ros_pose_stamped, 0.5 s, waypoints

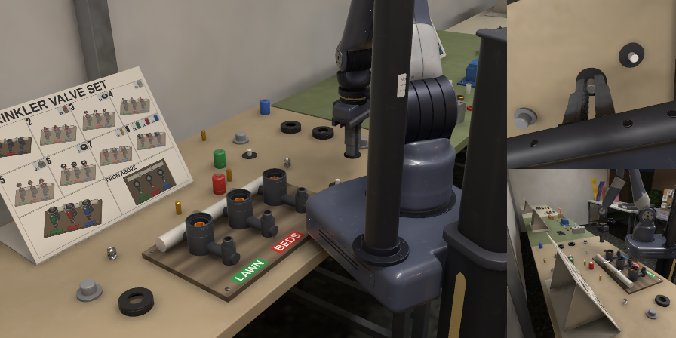R 351 -65 71, 0 -1 -100, -45 89 -1, 11. Base. Camera -694 640 646, 82 -36 -44, -42 -91 -5
pose: {position: {x: 0.3509, y: -0.0653, z: 0.0708}, orientation: {x: -0.230, y: 0.973, z: -0.003, w: 0.000}}
gripper: {position: 0.0107}
base: {forward: 0.0000, left: 0.0000, turn_left: 0.000}

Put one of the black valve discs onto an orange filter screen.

pose: {position: {x: 0.3261, y: 0.1014, z: 0.1121}, orientation: {x: -0.231, y: 0.973, z: 0.001, w: 0.001}}
gripper: {position: 0.0060}
base: {forward: 0.0001, left: -0.0002, turn_left: 0.000}
